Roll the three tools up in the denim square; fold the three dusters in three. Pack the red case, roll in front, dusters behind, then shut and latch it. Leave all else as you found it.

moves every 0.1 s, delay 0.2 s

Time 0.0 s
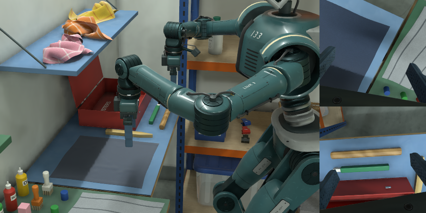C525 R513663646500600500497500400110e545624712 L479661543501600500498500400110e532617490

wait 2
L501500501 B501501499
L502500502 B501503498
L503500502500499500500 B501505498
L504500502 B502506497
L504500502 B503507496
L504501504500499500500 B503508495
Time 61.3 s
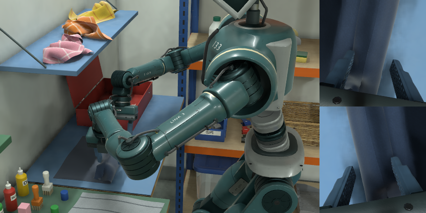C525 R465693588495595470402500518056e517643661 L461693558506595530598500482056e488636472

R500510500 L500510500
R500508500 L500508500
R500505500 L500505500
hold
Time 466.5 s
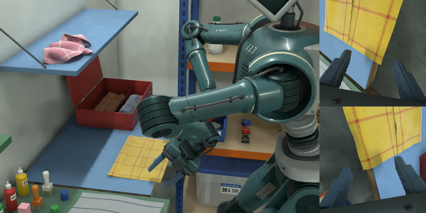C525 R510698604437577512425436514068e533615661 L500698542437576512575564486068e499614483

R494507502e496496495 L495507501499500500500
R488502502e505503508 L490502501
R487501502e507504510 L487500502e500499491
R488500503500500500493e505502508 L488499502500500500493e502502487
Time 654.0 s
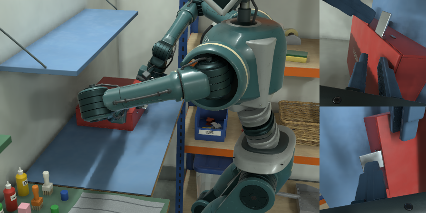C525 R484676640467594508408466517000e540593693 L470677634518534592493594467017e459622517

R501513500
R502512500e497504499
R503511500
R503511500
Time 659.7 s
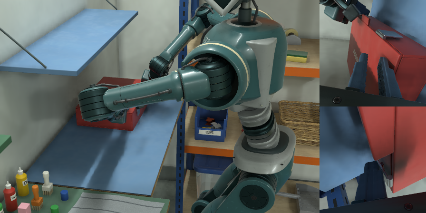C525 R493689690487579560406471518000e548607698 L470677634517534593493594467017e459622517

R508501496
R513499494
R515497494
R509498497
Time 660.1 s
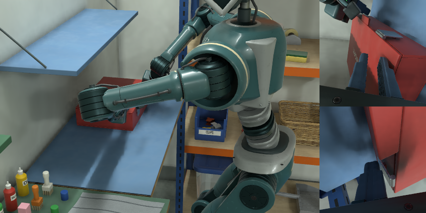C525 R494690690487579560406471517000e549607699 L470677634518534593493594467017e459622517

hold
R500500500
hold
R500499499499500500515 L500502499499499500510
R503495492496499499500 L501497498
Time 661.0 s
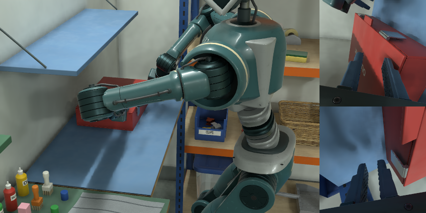C525 R499687685487583554405473518021e554605701 L470674633517534593493594467035e458621516

R507492484493499497508 L507492488500500500507
R507492484493499497500 L508493485499500500500
R506492484493499498508 L509494481499500500506
R506493484493499498500 L510494477
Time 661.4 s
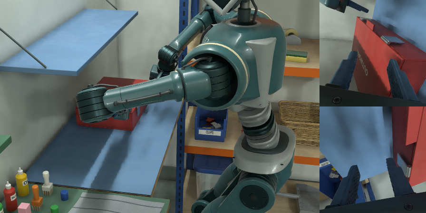C525 R502682677489590543404480518046e557603701 L473671628517535592493594466050e459620509

R506494485493499497508 L511494475499501500507
R506494486493499497500 L512495472
R506494486493499498508 L513496469499500500507
R506494486493499498500e503495500 L514498467
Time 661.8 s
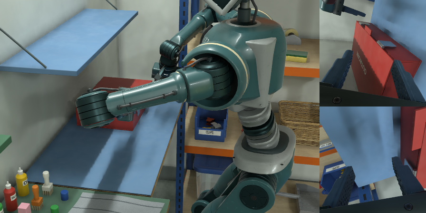C525 R505679669493594532403486518062e559602702 L478667617517536592493593464063e462617496

R506495487494499498500 L514498467
R504498493496500498500 L509499480
L503500494
L501501500
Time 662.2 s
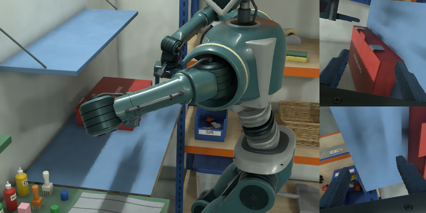C525 R508676664495597523402490518070e560600702 L483666604517537591493593464070e467616485

hold
hold
R500500500
hold
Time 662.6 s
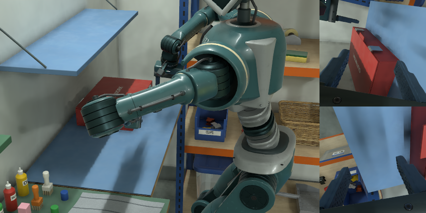C525 R508676663496597522402492518070e560600702 L484666603517537591493593464070e467615484

hold
hold
hold
hold
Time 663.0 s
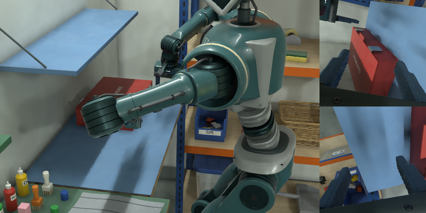C525 R508676663496597522402492518070e560600702 L484666603517537591493593464070e467615484

hold
hold
hold
hold
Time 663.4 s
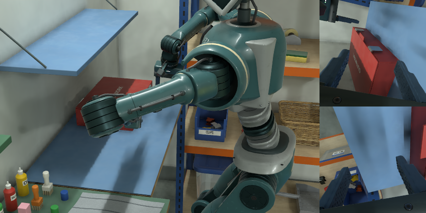C525 R508676663496597522402492518070e560600702 L484666603517537591493593464070e467615484

done
